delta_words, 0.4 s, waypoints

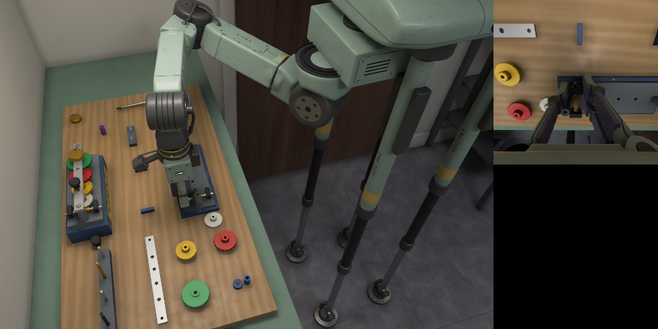R -140 731 566, 0 100 0, -28 0 96, 23. Base. Camera 791, 0 74 67, 100 -1 0

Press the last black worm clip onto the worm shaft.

R down 6 tipaway 0 close 12 B500500500
